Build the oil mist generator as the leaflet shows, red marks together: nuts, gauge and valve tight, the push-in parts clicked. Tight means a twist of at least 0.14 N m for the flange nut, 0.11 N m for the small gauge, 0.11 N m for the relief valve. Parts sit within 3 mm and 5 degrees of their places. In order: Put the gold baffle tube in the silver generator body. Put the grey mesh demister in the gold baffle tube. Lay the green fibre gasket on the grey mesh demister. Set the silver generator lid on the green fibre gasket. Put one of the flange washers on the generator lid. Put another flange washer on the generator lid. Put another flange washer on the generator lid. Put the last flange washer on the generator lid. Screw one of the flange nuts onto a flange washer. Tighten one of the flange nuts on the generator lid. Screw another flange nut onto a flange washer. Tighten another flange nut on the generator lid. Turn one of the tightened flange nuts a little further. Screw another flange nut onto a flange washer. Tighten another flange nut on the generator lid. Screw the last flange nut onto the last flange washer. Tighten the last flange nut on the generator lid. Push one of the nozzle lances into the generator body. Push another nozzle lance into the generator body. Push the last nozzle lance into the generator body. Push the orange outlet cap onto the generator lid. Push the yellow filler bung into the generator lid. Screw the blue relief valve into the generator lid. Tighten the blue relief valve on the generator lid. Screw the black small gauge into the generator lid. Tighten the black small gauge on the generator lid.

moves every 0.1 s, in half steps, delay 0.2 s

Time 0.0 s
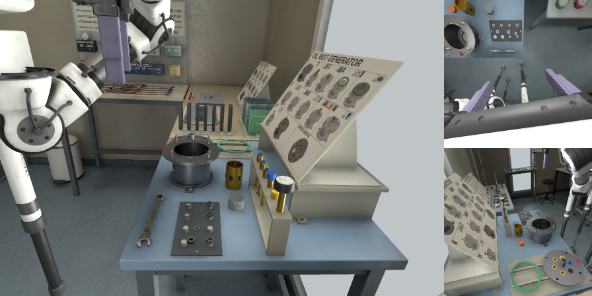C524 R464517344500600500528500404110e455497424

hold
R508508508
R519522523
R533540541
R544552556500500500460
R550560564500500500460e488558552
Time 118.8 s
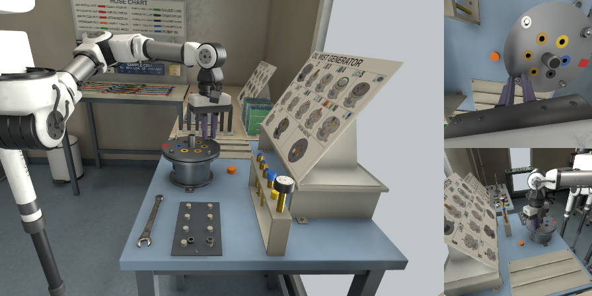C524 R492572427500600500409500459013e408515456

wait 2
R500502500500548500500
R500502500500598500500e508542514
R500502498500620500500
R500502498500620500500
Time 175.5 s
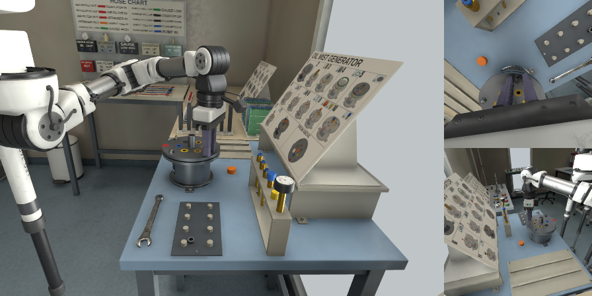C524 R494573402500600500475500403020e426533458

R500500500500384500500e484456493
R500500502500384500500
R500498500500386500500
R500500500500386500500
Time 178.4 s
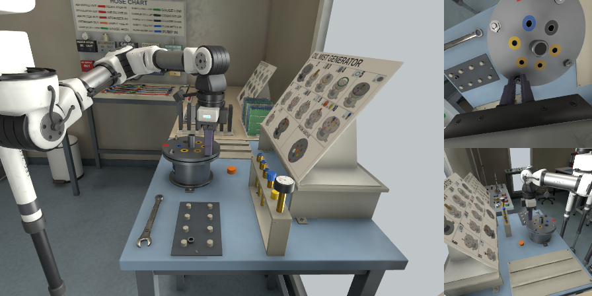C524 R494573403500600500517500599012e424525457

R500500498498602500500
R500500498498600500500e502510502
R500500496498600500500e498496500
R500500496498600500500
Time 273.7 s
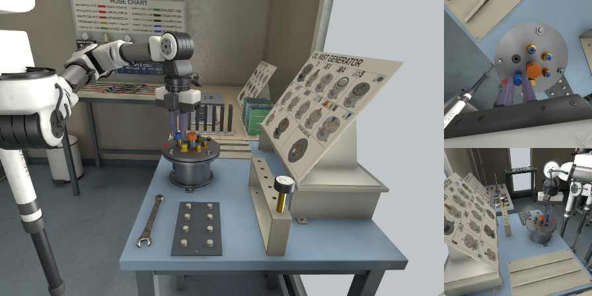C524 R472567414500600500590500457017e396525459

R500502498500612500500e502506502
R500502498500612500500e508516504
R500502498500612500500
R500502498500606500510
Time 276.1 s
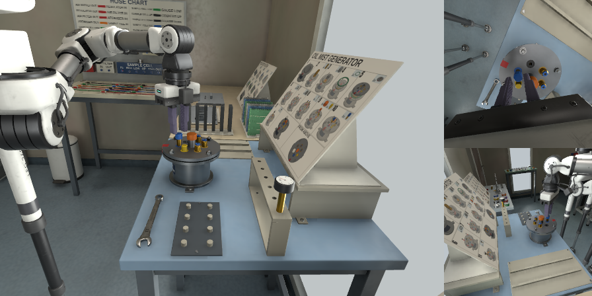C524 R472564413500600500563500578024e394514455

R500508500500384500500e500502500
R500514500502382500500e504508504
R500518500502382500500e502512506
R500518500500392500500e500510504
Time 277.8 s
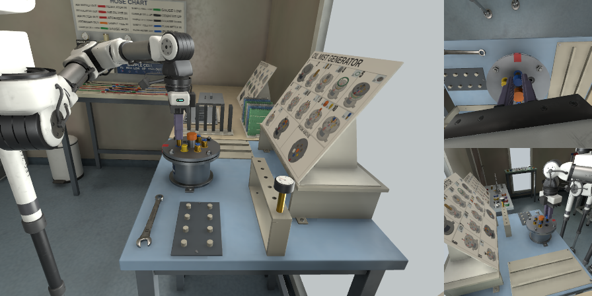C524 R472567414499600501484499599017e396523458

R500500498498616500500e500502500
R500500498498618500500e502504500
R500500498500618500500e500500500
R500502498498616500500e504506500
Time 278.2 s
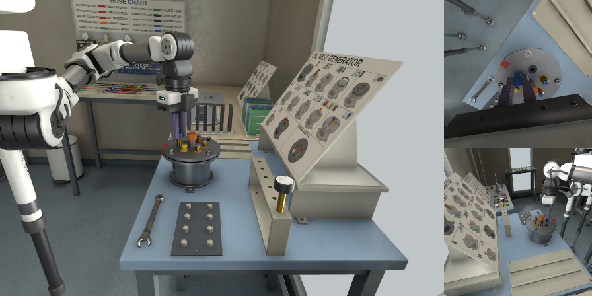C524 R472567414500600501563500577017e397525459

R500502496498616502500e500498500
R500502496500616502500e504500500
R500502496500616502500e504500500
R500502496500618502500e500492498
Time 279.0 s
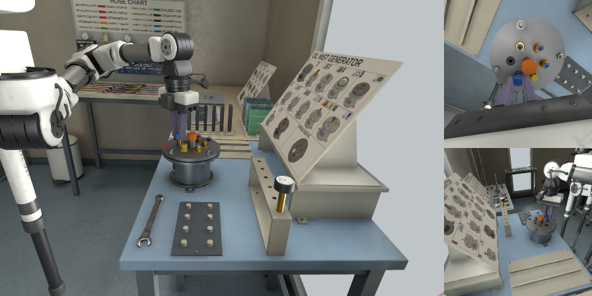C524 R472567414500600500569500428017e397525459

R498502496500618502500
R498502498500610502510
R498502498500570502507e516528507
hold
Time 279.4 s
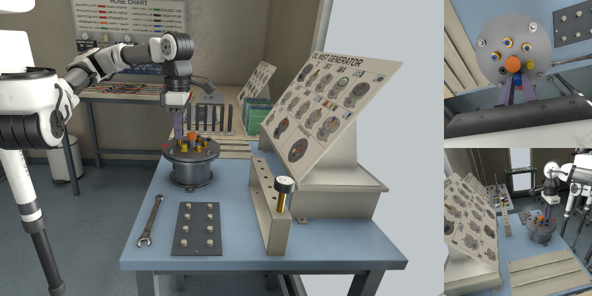C524 R472568414500600500492500400017e397528460

hold
R500498500500492500500
R500492500500454500500
R500486500500410500500
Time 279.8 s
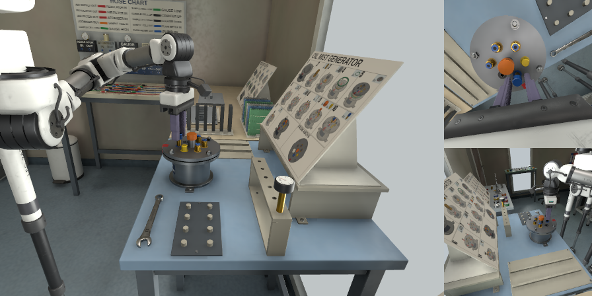C524 R472568413500600500472500404024e399531461

R500482500500388500500e477434481
R500482500500384500500e471428477
R500488500500384500500e477436475
R500496500500384500500e488470488
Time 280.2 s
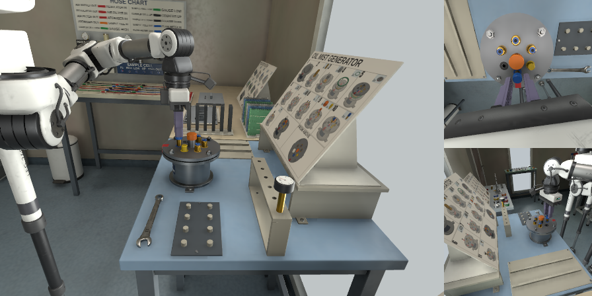C524 R472565413500600500535500406024e396523458

R500500502500384500500e494490496
R500500502500384500500e496494498
R500500500500384500500e500498500
R500500498500384500500e502504502
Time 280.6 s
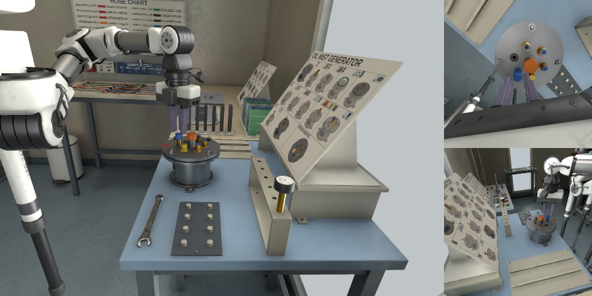C524 R472564414500600500593500464024e393514455

R500502500500384500500e500500500
R500500500500384500500e500500500
R500500500502384500500e500506504
R500500500502384500500e500504502
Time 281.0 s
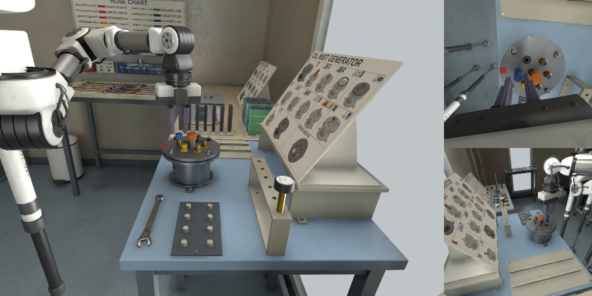C524 R472564413499600500589501545024e393514455

R500500500500384500500e498500500
R500500500500382498500e500504502
R500508500500382500500e502508504
R500514500500384500500e500502500
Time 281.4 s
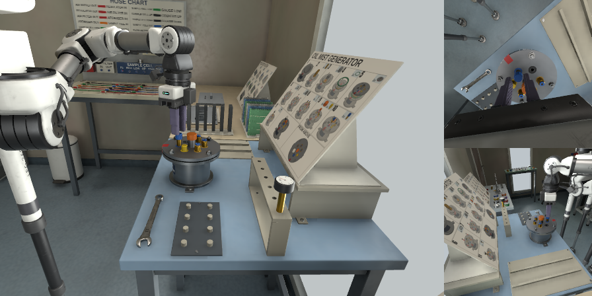C524 R472564413499600500525500597024e394514455

R500518500500384500500e500504500
R500516500502392500500e498496498
R500510500500430500500e498492496
R500504500500472500476
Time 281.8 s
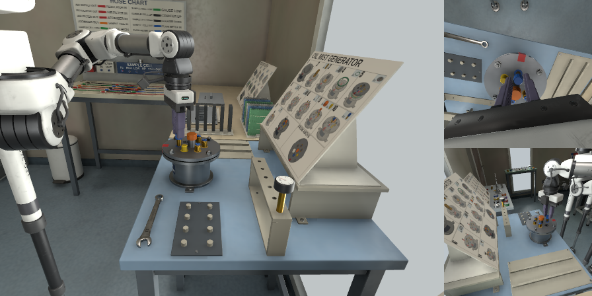C524 R472567413499600500445500583024e393515456

hold
hold
hold
hold
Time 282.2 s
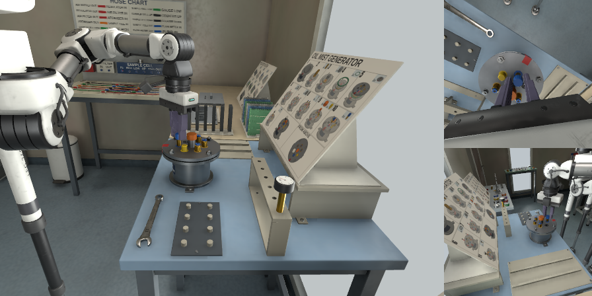C524 R472568413499600500428500570024e393514455

hold
hold
hold
R500500500500548500500
R500500500500594500500
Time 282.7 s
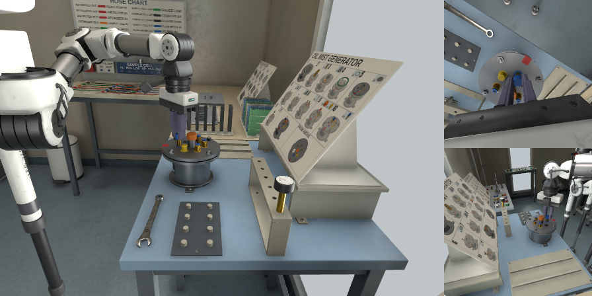C524 R472568413499600500428500570017e393514455

R500500500500614500500
R500500498500616500500
R502500498500618500500e512526508
R502500498500618500500e502500500
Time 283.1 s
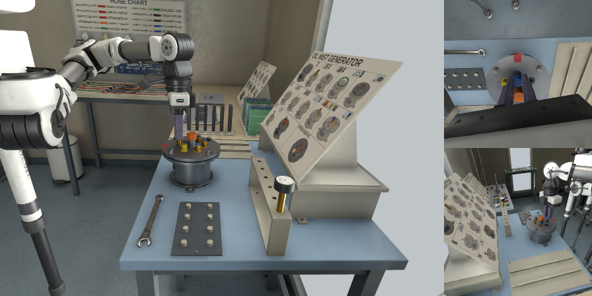C524 R472568414500600500484499599017e396522458

R500500498498616500500e502504500
R500500498498616500500e502500498
R500500498500616500500e502502500
R500500498500616500500e502502500
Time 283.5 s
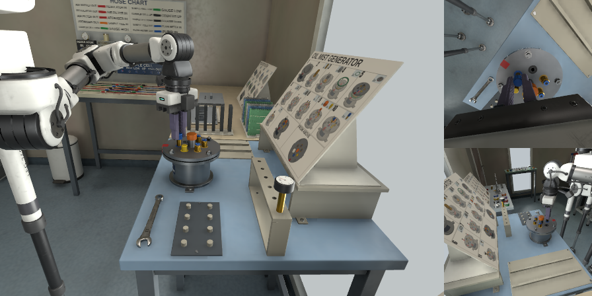C524 R472568414500600500564500577017e397525459

R500500496498616502500e498492498
R500500496500618502500e498498502
R500500496500618500500e502496498
R500500496500616502500e504498500
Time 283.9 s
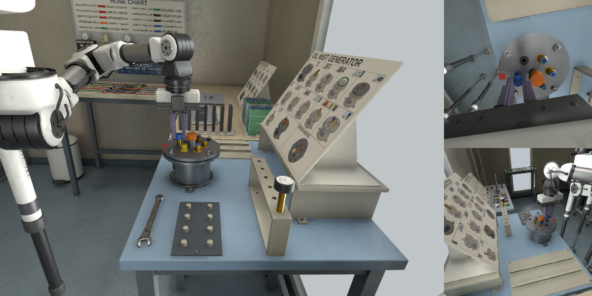C524 R472568414500600500600500504017e397525459

R500500496500616502500e500500502
R498500496500618502500e500498500
R498500496500616502500e504500500
R498500498500616502500e500496500
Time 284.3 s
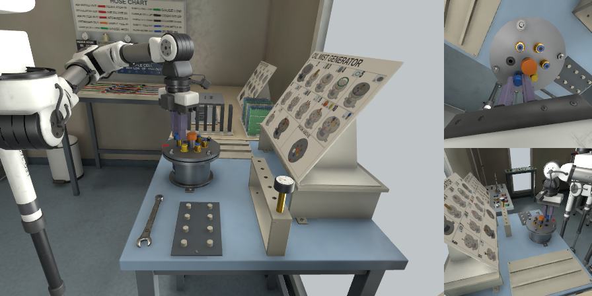C524 R472568414501600500569500428017e397526459

R498500498500616502500e506508502
R498500498500610502510
R498500498500570502507
R498500498500528502500
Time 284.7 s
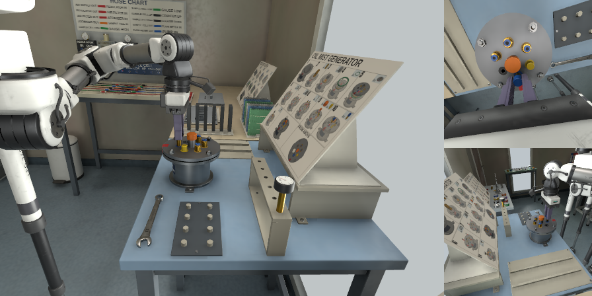C524 R472568414500600500493500400017e397526459

hold
hold
R500500500500498500500
R500500500500490500500
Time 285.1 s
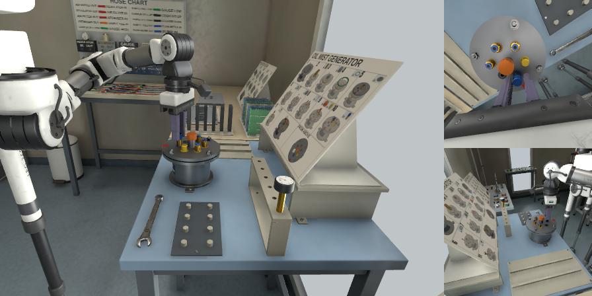C524 R472568413500600500471500404024e399530460

R500492500500452500500e488470494
R500486500500410500500e480444485
R500482500500388500500e477432479
R500482502500384500500e475432475
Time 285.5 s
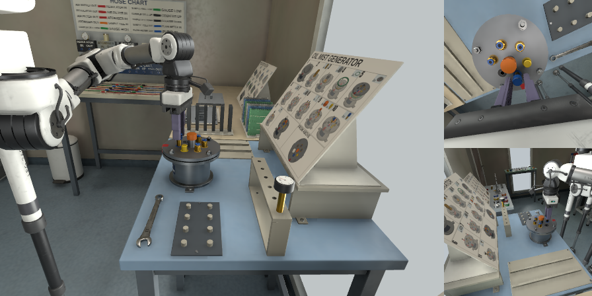C524 R472567413500600500494500400024e398528460

R500488502500384500500e483450479
R500496500500384500500e490474490
R500500500500384500500e498498500
R500500500500384500500e502506502
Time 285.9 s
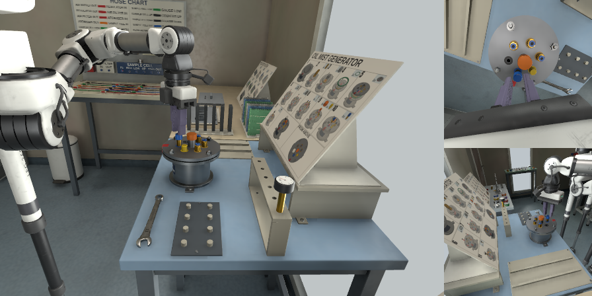C524 R472564413500600500570500429024e393515455

R500500500500384500500e500500500
R500500500500384500500e500500500
R500500500500384500500e502506502
R500500500500384500500e498496498
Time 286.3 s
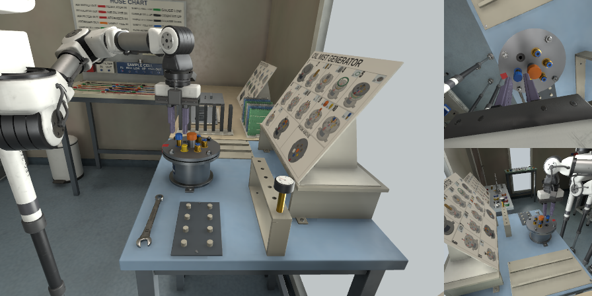C524 R472564413500600500600500505024e393514455

R500500500500384500500e498494498
R498500500502384500500e500498500
R500502500502384500500e500498500
R500502500500384500500e500502500
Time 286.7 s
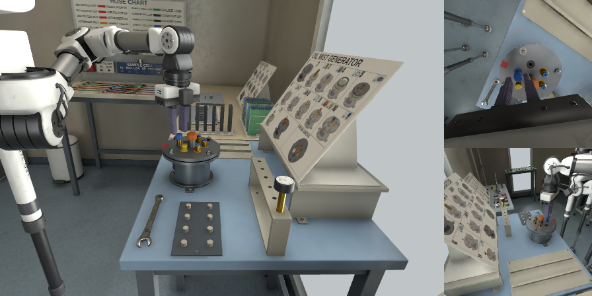C524 R472564413500600500563500578024e393514455

R500506500500384500500e502510504
R500512500500384500500e502510504
R500518500500384500500e500508504
R500518500500390498500e498502500
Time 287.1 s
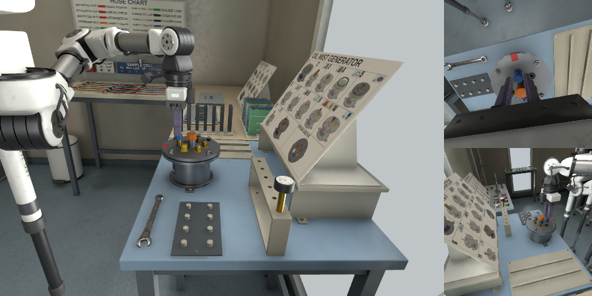C524 R472565413499600500484500599024e394514455

R500512500500430500500e498500500
R500504500500474500476
R500500500500496500500
hold
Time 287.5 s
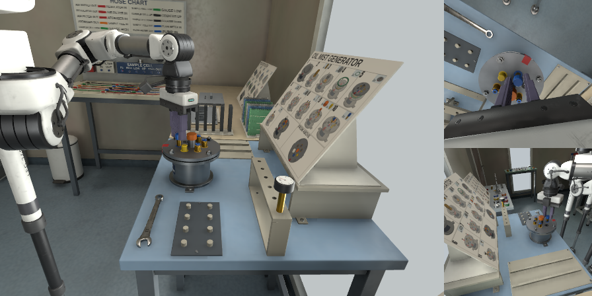C524 R472568413499600500429500570024e393515456

hold
hold
hold
hold
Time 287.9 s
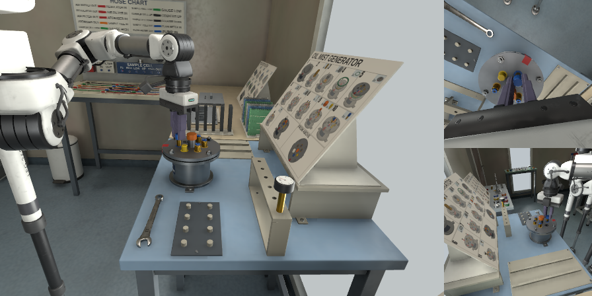C524 R472568413500600500429500570017e393515456

hold
R500500500500546500500
R500500500500594500500
R500500498500614500500
R500500498500616500500e514540514
R500500498500616500500e510524508
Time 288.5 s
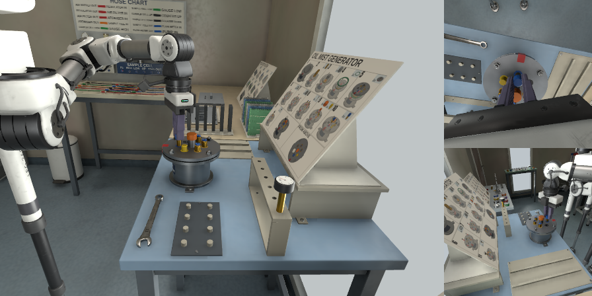C524 R472568414500600500464500593017e395520457

R500500498500616500500e502502500
R500500498500616500500e502506502
R500500498500616500500e500500500
R500500498500616500500e502496498
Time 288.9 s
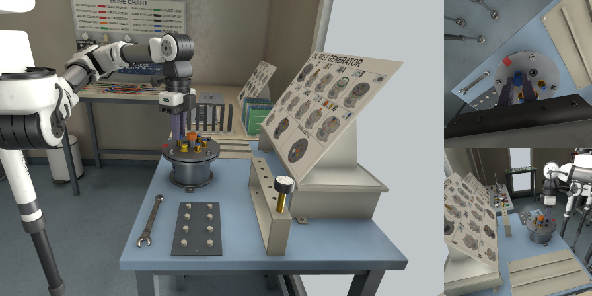C524 R472568414500600500546500589017e397525459

R500500498500616500500e500500500
R500500498500616500500e500496498
R500500498500616500500e502502500
R500500498500616500500e500500500
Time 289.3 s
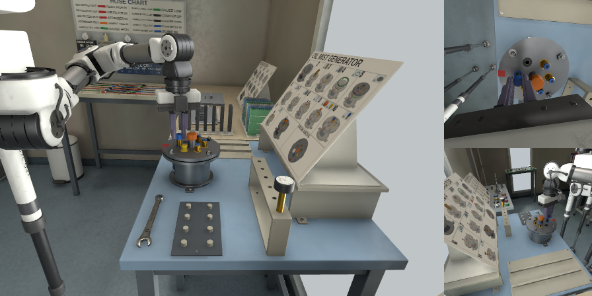C524 R472568414500600500597500525017e397526459

R500500496500616500500e502502500
R500500496500616500500e500498500
R500500498500618502500e500496500
R498500498500618502500e498496500
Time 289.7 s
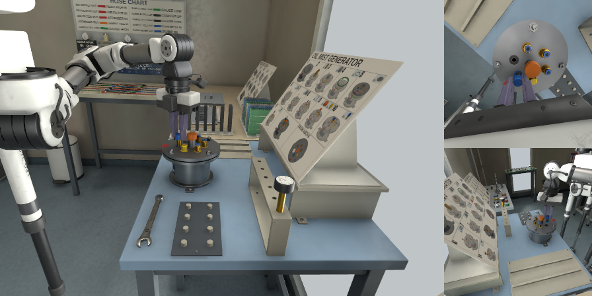C524 R472568414500600500583500445017e397526459

R498500498500616500500e496490496
R498500498500616502500
R498500498500608502510e518534509
R498500498500570502507
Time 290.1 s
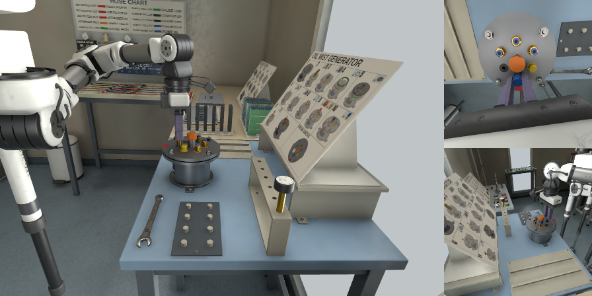C524 R472568414500600500514500401017e396525459

hold
hold
hold
R500500500500500500500
